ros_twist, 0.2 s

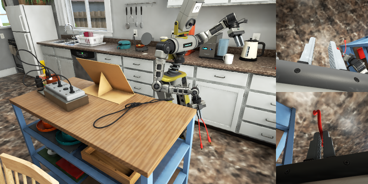R 385 -140 704, 31 4 -95, 40 90 17, 7. L 460 137 1229, 54 -13 -83, -24 -97 0, 29. Base. Camera 1032 -1242 1471, -72 56 -41, 62 78 -3

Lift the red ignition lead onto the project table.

right_twist: {linear: {x: 0.001, y: 0.000, z: 0.070}, angular: {x: 0.00, y: 0.00, z: 0.00}}
right_gripper: {position: 0.000}
left_twist: {linear: {x: -0.004, y: 0.003, z: 0.073}, angular: {x: 0.00, y: 0.00, z: 0.00}}
left_gripper: {position: 0.029}
cmd_vel: {linear: {x: 0.000, y: 0.000}, angular: {z: 0.00}}
